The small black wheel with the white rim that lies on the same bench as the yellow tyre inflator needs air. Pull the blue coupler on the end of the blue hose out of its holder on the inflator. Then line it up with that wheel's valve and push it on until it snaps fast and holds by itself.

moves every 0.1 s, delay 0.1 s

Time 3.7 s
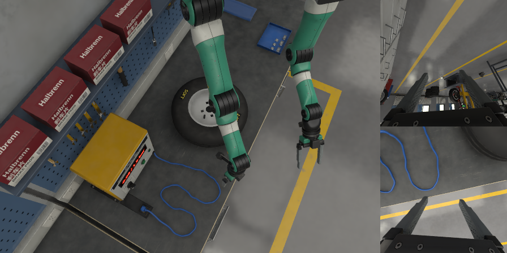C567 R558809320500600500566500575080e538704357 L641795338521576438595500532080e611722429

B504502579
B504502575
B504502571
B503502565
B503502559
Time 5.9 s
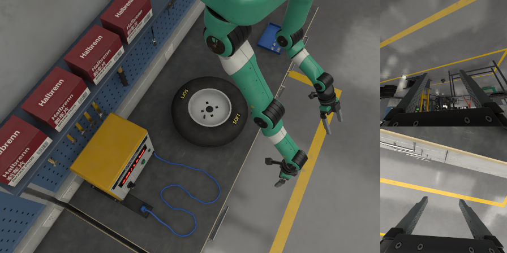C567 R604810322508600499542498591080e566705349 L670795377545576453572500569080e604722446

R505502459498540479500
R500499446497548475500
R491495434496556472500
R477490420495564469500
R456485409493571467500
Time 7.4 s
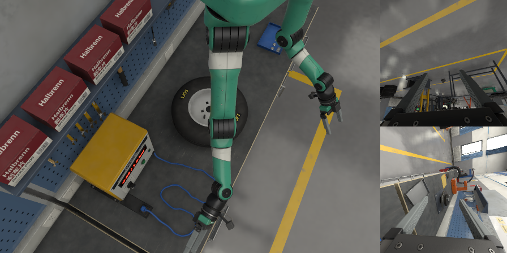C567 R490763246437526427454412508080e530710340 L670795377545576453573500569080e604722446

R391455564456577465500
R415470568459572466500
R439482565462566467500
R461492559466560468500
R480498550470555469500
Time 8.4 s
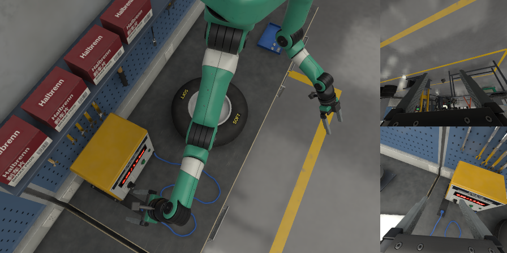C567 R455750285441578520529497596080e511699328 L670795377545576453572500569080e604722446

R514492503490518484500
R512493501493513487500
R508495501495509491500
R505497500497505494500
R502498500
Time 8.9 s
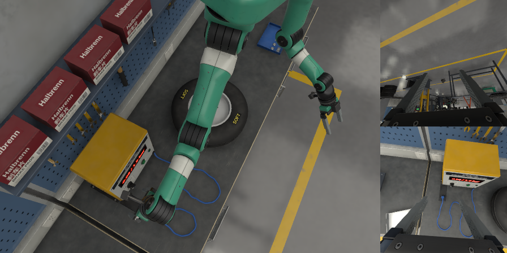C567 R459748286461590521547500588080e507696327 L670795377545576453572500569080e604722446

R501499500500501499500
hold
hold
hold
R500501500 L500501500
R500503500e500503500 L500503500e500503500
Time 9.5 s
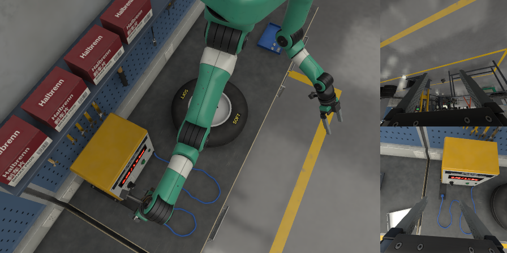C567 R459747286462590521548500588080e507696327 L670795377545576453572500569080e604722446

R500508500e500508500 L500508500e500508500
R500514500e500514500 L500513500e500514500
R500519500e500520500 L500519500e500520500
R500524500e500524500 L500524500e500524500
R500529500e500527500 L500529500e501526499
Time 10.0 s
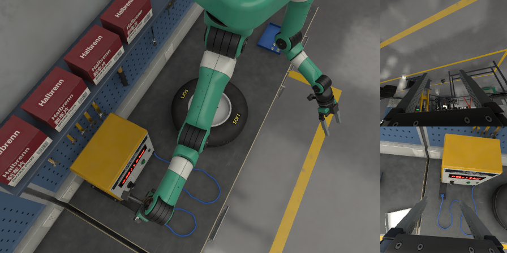C567 R459754286462590521548500588080e507702327 L670801377545576453572500569080e604728446

R500532500e500527501 L500532500e502527498
R500532500e500527501 L500531500e502526498
R500529500e500526500 L500529500e501526499
R500527500e500526500 L500527500e500526500
R500525500e500526500 L500525500e500526500
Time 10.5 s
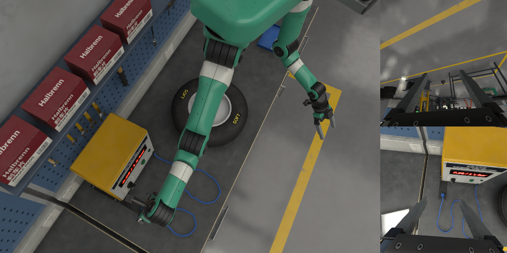C567 R459767286462590521548500588080e507713327 L670814377545576453572500569080e605739445

R500525500e500526500 L500525500e500526500
R500524500e500526500 L500524500e500526500
R500526500e500526500 L500526500e500526500
R500526500e500526500 L500526500e500526500
R500525500e500526500 L500526500e500526500
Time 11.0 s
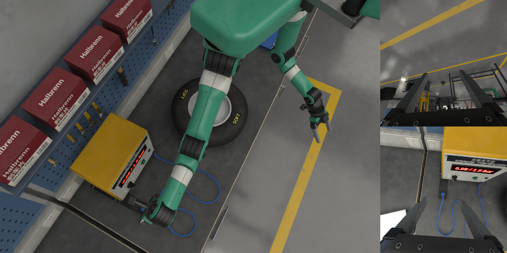C567 R459778286462590521548500588080e507724327 L670825377545576453572500569080e605750445

R500526500e500526500 L500526500e500526500
R500525500e500526500 L500525500e500526500
R499525500e500526500 L500525500e500526500
R500526500e500526500 L500525500e500526500
R500525500e500526500 L500525500e500526500
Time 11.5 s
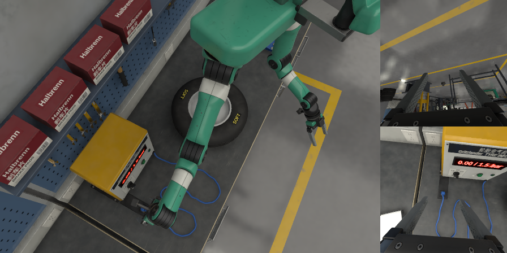C567 R459788286461590521548500588080e507735327 L670836377545576453572500569080e605761445

R500526500e500526500 L500526500e500526500
R500525500e500526500 L500526500e500526500
R500526499e500526500 L500526500e500526500
R500526499e500526500 L500526500e500526500
R500526499e500526500 L500526500e500526500
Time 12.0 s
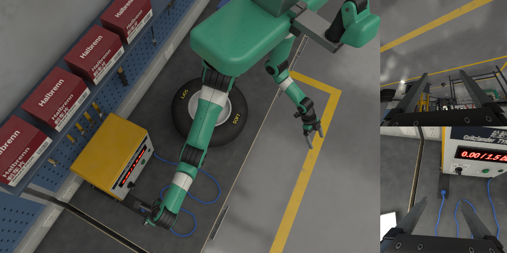C567 R459800286461590521548500588080e507746327 L670847377545576453572500569080e605772445

R500526500e500526500 L500527500e500526500
R500526500e500527500 L500526500e500526500
R500526500e500527500 L500525500e500527500
R500524500e500527500 L500523500e499527501
R500520500e500526500 L500520500e498526502
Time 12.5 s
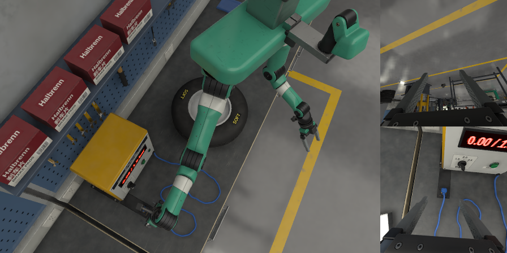C567 R459811286461590521548500588080e507757327 L670858377545576453572500569080e605783446

R500514500e500520500 L500515500e498520502
R500509500e500512500 L500509500e499512501
hold
hold
hold
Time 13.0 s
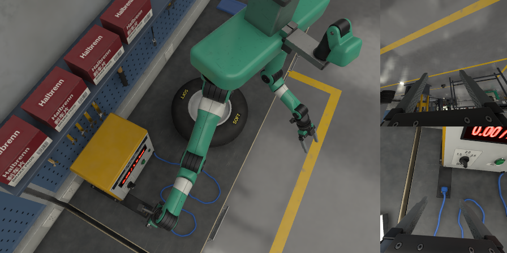C567 R459814286461590521548500588080e507763327 L670861377545576453572500569080e604789446

hold
R495510504500500500464
R489519508
R483529513
R481533514
R483531512
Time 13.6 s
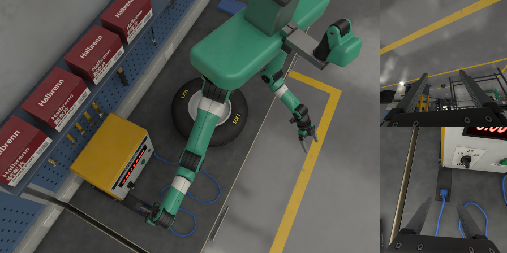C567 R455822289462590521548500588044e505764329 L670862377545576453572500569080e604789446

R486527509
R489522507
R491520505
R492519505
R492518504
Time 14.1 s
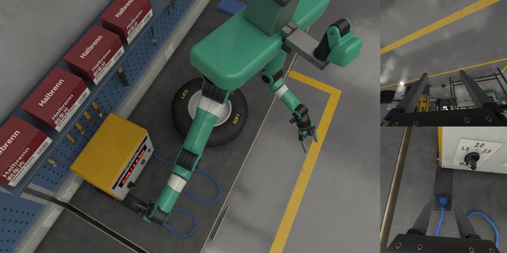C567 R449833293462590521548500588044e502763330 L670862377545576453572500569080e604789446

R494513503
R496507501
R499503500
hold
hold
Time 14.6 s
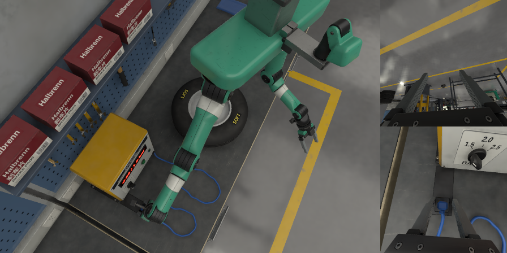C567 R448836293461590521548500588044e501762330 L670862377545576453572500569080e604789446

R500500500500500500460
R500500500500500500460
R500500500500500500460
hold
hold
hold
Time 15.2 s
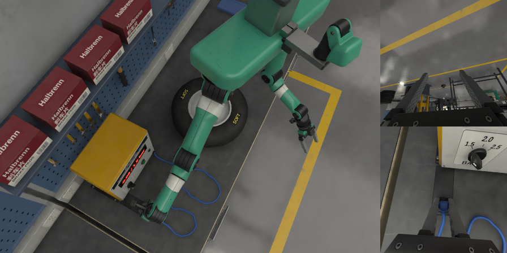C567 R448836293461590521548500588021e501762330 L670862377545576453572500569080e604789446

R500499500
R500496500
R500491500
R501486502
R500478500
R498467498
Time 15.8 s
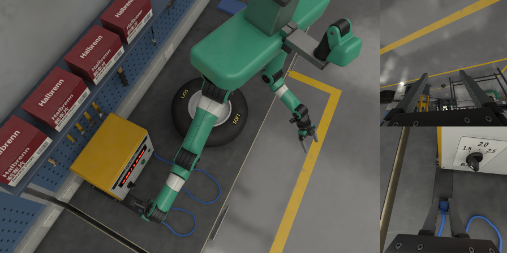C567 R448832293461590521548500588021e502764331 L670862377545576453572500569080e604789446

R497457495
R495449491
R493447487
R492454487
R494465489
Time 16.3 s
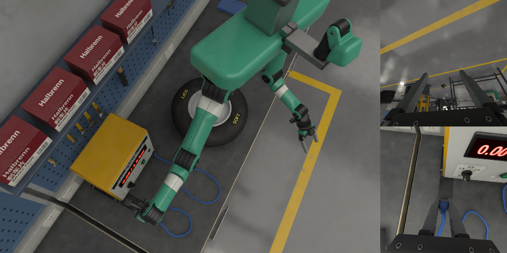C567 R446812290461590521548500588021e500760328 L670862377545576453572500569080e604789446

R496479494
hold
hold
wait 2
B500502500
B499507500
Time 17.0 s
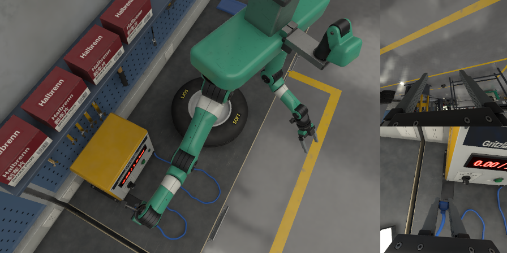C567 R445806288461590521548500588021e499757326 L670862377545576453572500569080e604789446

B497515500
B495523500
B494531500
B493539500
B492546501
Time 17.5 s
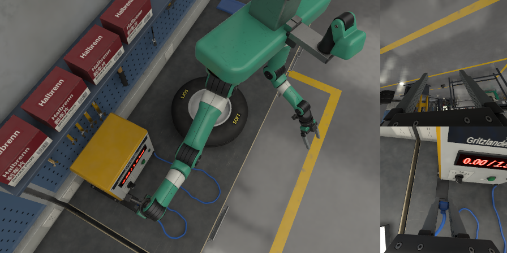C567 R453806298461590521548500588021e506757336 L677862387545576453572500569080e612789457

B491552501
B490558501
B489563500
B488567500
B487570500
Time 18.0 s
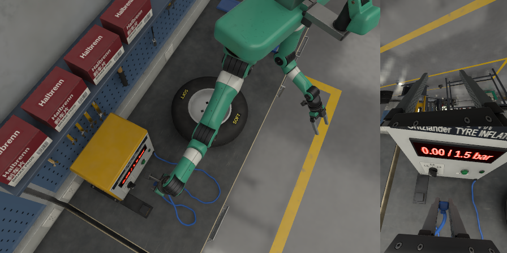C567 R469806320461590521548500588021e525757361 L694862409545576453572500569080e630789481

B487572501
B487573501
B487574501
B487574500
B487573500
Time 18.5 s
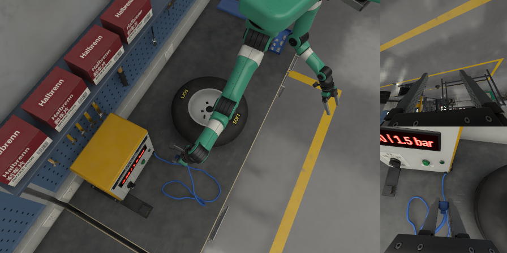C567 R492806350461590521547500588021e548757392 L716862440545576453572500569080e653789512

B487570501
B488567501
B489563501
B490558500
B490552500
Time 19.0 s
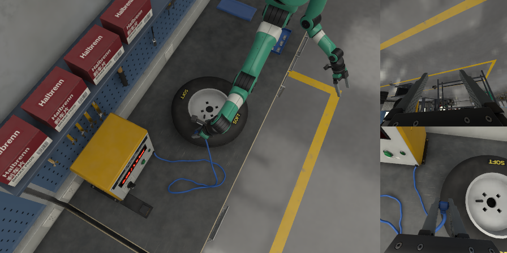C567 R513807379461590521547500588021e568757419 L738862469546576453572500569080e673789540

B491546500
B493540501
B495532501
B496524500
B497516500
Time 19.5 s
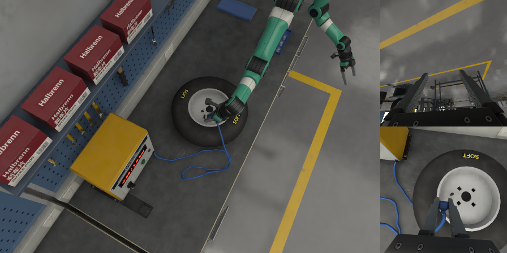C567 R526807396461590521547500588021e580757435 L750861487546576453572500570080e684789556

B498508500
hold
hold
hold
hold
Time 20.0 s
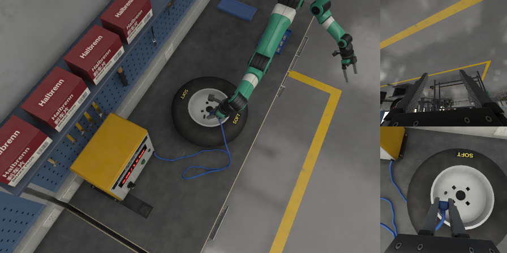C567 R527806398461590521547500588021e581757437 L752862489545576453572500570080e685789558

hold
hold
R492503507
R484506513
R479509517
